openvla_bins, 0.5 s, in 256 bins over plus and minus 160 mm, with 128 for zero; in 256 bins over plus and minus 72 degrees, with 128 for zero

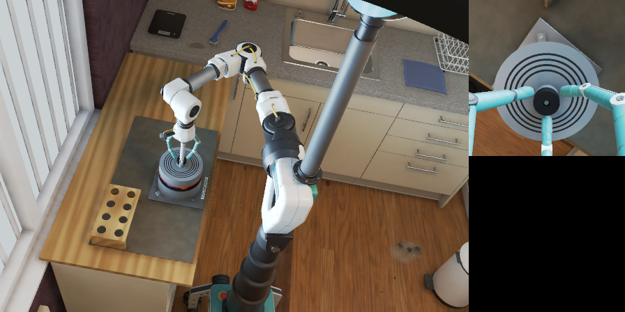R -200 13 1820, -15 62 77, -1 -78 63, 42, tips 0 -27 199, 24 13 199, -24 14 199. Base. Camera 1610, 14 -62 -77

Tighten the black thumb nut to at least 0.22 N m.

128 128 128 139 79 67 47 128 132 128 124 126 128 131 126 128 128 128 128
